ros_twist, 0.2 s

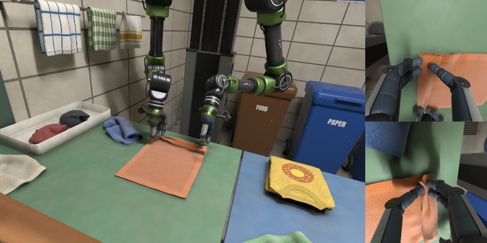R 301 -85 829, -33 0 -94, -94 0 33, 3, tips 0 -11 145, 12 8 147, -12 10 147. L 287 116 851, 9 0 -100, 100 0 9, 14, tips 0 16 146, 12 -15 147, -12 -15 146. Base. Camera 1011 264 1273, -86 -29 -43, -36 93 8

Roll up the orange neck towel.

right_twist: {linear: {x: 0.000, y: 0.000, z: 0.000}, angular: {x: 0.00, y: 0.00, z: 0.00}}
right_gripper: {position: 0.000}
right_thumb: {thumb_x: 0.000, thumb_y: 0.000, thumb_z: 0.000}
right_index: {index_x: 0.000, index_y: 0.000, index_z: 0.000}
right_middle: {middle_x: 0.000, middle_y: 0.000, middle_z: 0.000}
left_twist: {linear: {x: -0.039, y: -0.002, z: -0.030}, angular: {x: -0.03, y: -0.26, z: 0.00}}
left_gripper: {position: 0.028}
left_thumb: {thumb_x: 0.000, thumb_y: 0.046, thumb_z: 0.000}
left_index: {index_x: 0.000, index_y: -0.045, index_z: 0.000}
left_middle: {middle_x: 0.000, middle_y: -0.047, middle_z: 0.001}
cmd_vel: {linear: {x: 0.000, y: 0.000}, angular: {z: 0.00}}
